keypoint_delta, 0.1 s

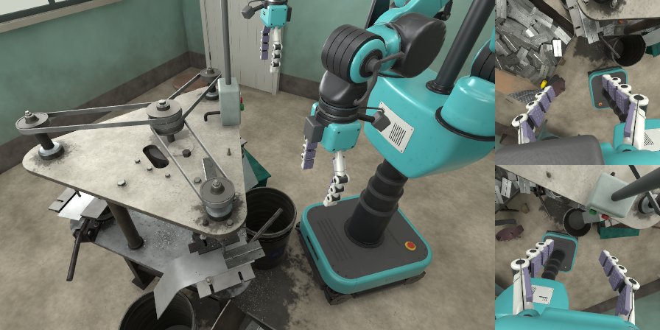R 65 346 839, -4 100 -1, -24 0 97, 91. L 142 407 391, -2 100 -1, -26 0 97, 96. Camera 1458, 0 68 73, 100 0 0

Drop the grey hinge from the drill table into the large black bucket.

R486490446473497488471498497 L477540527483499484485500505
